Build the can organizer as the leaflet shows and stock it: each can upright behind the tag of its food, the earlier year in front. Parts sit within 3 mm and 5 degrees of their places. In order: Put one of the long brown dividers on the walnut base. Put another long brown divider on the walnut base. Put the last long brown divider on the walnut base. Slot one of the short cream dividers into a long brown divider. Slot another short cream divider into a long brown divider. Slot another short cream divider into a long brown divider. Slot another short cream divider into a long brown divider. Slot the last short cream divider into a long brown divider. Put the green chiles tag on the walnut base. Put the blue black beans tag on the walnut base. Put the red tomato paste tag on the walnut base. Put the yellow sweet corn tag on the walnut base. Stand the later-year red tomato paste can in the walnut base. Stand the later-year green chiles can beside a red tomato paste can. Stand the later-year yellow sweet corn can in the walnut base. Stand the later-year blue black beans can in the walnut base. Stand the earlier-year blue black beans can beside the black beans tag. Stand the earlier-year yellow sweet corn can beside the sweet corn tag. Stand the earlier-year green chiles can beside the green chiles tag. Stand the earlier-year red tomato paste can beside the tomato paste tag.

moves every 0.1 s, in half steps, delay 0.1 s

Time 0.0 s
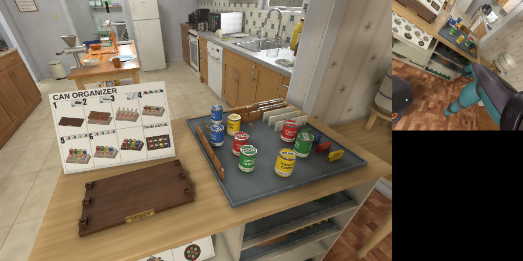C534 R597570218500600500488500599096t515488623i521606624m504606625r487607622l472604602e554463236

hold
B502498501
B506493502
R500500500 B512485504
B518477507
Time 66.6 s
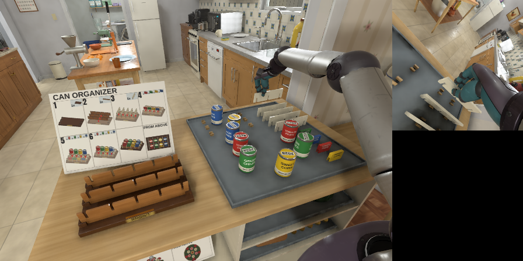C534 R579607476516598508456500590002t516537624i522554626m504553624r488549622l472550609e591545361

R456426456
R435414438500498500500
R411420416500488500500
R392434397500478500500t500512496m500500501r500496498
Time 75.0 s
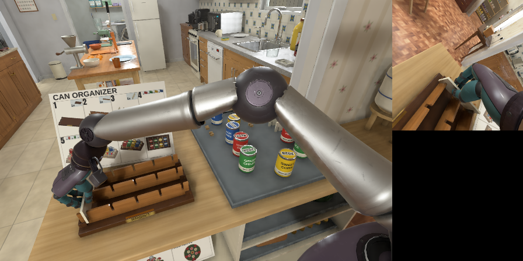C534 R417616330496599516411504454002t515536625i521553626m504552624r488548622l472550609e526541326

R501520497
R502520499
R502514499
hold
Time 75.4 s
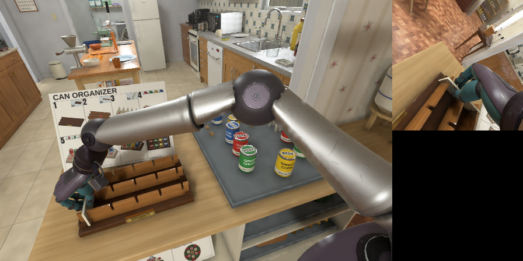C534 R417620330497599516412504454002t515536625i521553626m504552624r488548622l472550609e526542327

hold
hold
Rt500506498i500495498r500499499
Rt500499500i500499500r500499500
Rt500498500i500502500m500502500r500502500l500502500
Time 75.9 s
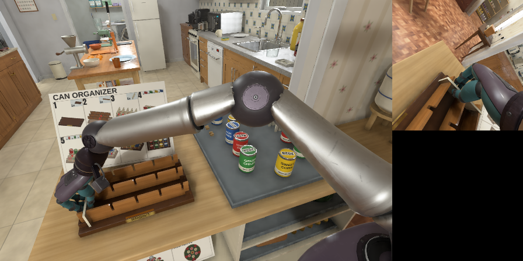C534 R416620330496599516412504454003t515535625i521553626m504552624r487548621l472550609e526542327

R504500499t500496500i500504500m500505500r500504500l500505500
Rt500493500i500511500m500509501r500515501l500513500
Rt500495500i500510500m500508501r500511500l500511500
Rt500499500i500506500m500506501r500508500
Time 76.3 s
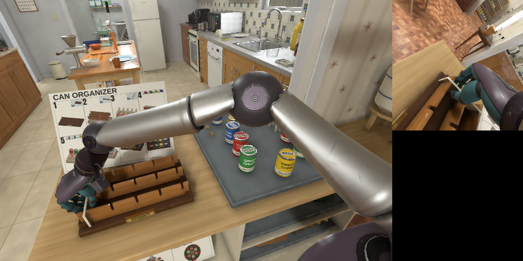C534 R417621330496599516412504454018t515528625i521562626m504560625r487560622l472561609e526543327

Rr500504500l500505500
Rr500503500
hold
R502486499
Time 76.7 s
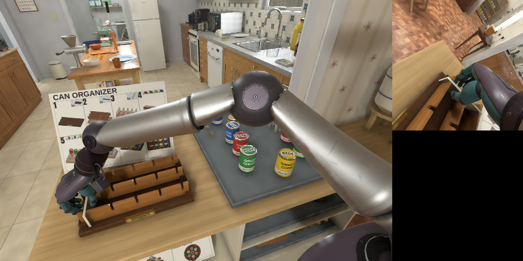C534 R417621330496599516412504454019t515530625i521564626m504563625r487563622l472566609e526542327

R502466499
R509438503t500499499i500501499m500502500r500502500l500502500
R521410512
R547402533500504500500t500499500i500501500
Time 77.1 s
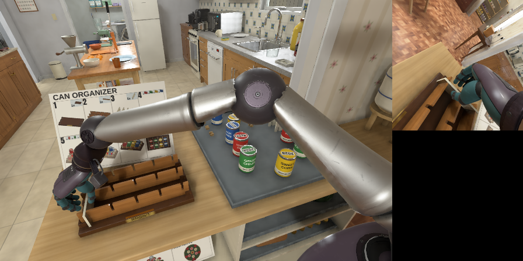C534 R417614331496599516412504454020t515529624i521564625m504564625r487565622l472567609e527539326

R579412560500510500500
R609436586500520500500
R629462602500530500500
R640482609500538500500
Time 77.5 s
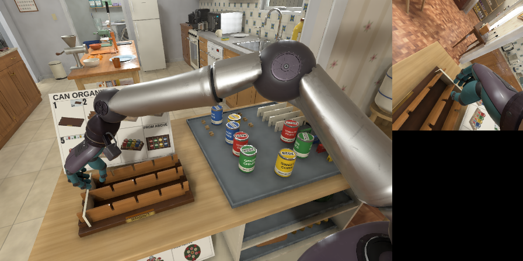C534 R431602342497599516408504461021t515529625i521565625m504565625r487566622l472568609e540528329

R643492612501542502500
R646496613503544501500
R646498613503544501500
R646498613502544499500
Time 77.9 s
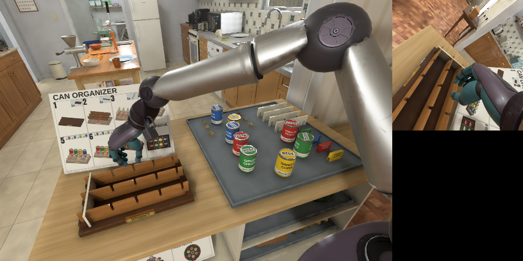C534 R452602359500598517402503482021t515529625i521565625m504565625r487566622l472568609e557518330

R646500613500544500500
R646498613500544500500
R646498613500544500500
R646498613500542500500
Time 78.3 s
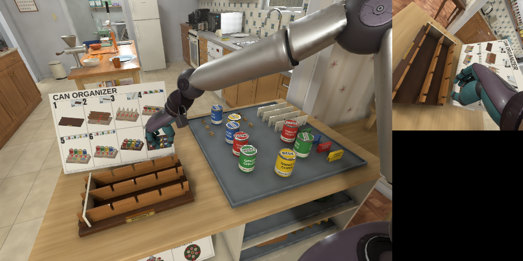C534 R474602377504599517400503506021t515529625i521565625m504565625r487566622l472568609e569512329

R646498613500542500500
R644500614502542499500
R645498616503544501500
R646500615503544501500
